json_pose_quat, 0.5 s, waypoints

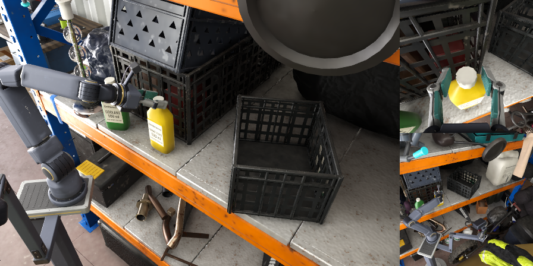R 458 63 1326, 78 41 -47, 47 -89 0, 54. Camera 483 -791 1911, 10 75 -65, 99 -12 1
{"arm": {"position": [0.458, 0.063, 1.326], "rotation": [0.123, -0.832, -0.206, -0.501], "gripper": 0.054}}

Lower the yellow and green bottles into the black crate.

{"arm": {"position": [0.460, 0.064, 1.324], "rotation": [0.126, -0.831, -0.203, -0.503], "gripper": 0.014}}
